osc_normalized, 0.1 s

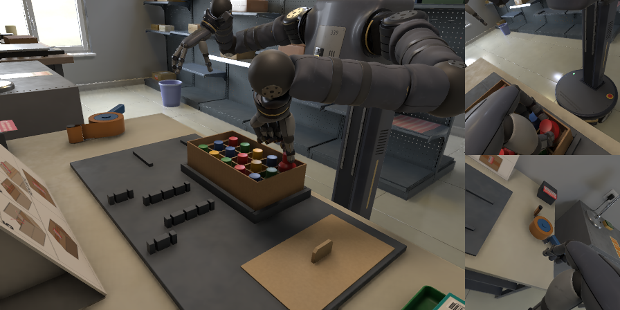R 473 -246 191, 0 0 -100, 100 0 0, 96, tips 15 -12 123, 21 106 124, 4 106 125, -13 107 122, -28 104 102. L 454 321 112, -30 10 -95, 27 96 1, 10, tips 15 -29 124, 16 -62 125, 6 -45 62, -10 -42 56, -22 -42 51. Base. Camera 824 847 386, -38 -83 -41, -91 41 3

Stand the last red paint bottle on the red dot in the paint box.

[0.000, 0.000, 0.000, 0.000, 0.000, 0.000, -1.00, 0.000, 0.000, 0.000, 0.000, 0.000, 0.000, 0.000, 0.000, 0.000, 0.000, 0.000, 0.000, 0.000, 0.000, 0.000, 0.000, 0.002, -0.033, 0.000, 0.000, 0.000, 1.00, 0.000, 0.000, 0.000, 0.000, 0.000, 0.000, 0.000, 0.000, 0.000, 0.000, 0.000, 0.000, 0.000, 0.000, 0.000, 0.000, 0.000, 0.000]
